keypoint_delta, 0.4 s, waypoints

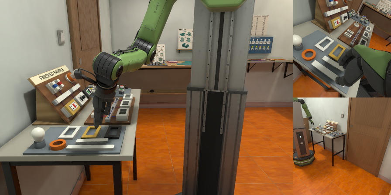R -173 287 677, -16 97 -17, -14 15 98, 33, tips 15 22 124, 23 71 125, 6 71 125, -10 40 66. Base. Camera 1200, 0 28 96, 100 1 0

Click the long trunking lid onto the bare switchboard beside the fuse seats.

R459497488500506514501499524t500500500i500501500m500500500r500500500 B500500500
